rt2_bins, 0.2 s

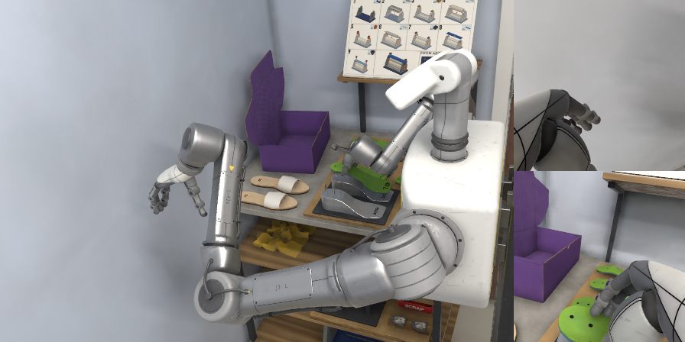R 435 -570 120, 45 -16 -88, -2 -99 17, 34, tips 14 25 134, 25 71 134, 6 80 136, -11 78 131. L 673 35 354, 0 0 -100, -100 0 0, 104, tips 9 10 133, 25 -112 135, 6 -113 135, -11 -113 131. Base. Camera -33 951 1119, 40 -75 -52, -91 -38 -14

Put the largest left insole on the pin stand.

0 128 128 127 128 131 128 203 128 128 128 129 129 129 128 128 128 128 129 129 128 128 128 128 128 128 0 128 128 128 128 128 128 128 128 128 128 128 128 128 128 128
